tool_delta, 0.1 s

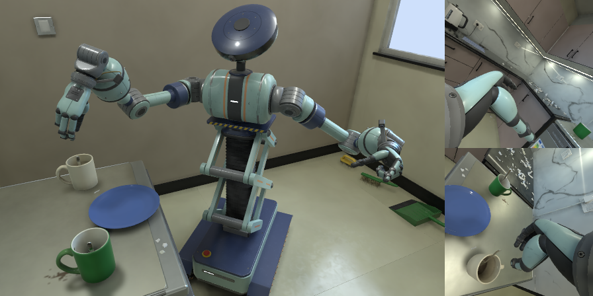R -430 373 788, -38 91 17, -11 14 -98, 26, tips 15 26 124, 23 67 125, 6 67 125, -10 40 66. L 431 488 748, -89 23 -39, -36 16 92, 72, tips 15 12 123, 15 -105 124, 6 -43 74, -10 -40 66. Camera 586, 0 48 88, 100 0 0

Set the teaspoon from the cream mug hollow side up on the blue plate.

R519505517496515503500t500500500i500500500m500500500r500500499 L500500500500500500499t500500500i500500501m500499499r500500500
